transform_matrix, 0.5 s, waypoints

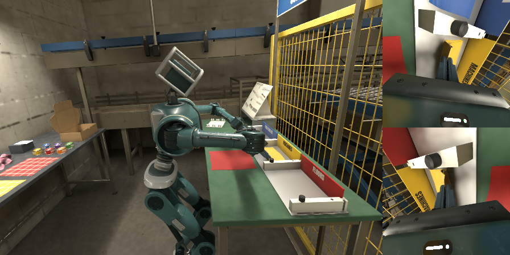R 523 4 42, 68 0 -73, -73 1 -68, 2. L 523 177 43, 69 1 -73, 73 -1 69, 2. Base. Camera 155 -997 559, -5 95 -30, 100 3 -7
right matrix: -0.007 -0.730 0.683 0.523 -1.000 0.006 -0.004 0.004 -0.001 -0.683 -0.730 0.042; gripper: 0.002
left matrix: -0.004 0.728 0.685 0.523 1.000 -0.005 0.011 0.177 0.012 0.685 -0.728 0.043; gripper: 0.002
base: 0.000 0.000 0.000

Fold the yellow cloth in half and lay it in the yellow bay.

right matrix: -0.007 -0.715 0.700 0.509 -1.000 0.006 -0.004 0.004 -0.002 -0.700 -0.715 0.027; gripper: 0.000
left matrix: -0.004 0.712 0.702 0.508 1.000 -0.006 0.011 0.177 0.012 0.702 -0.712 0.027; gripper: 0.001
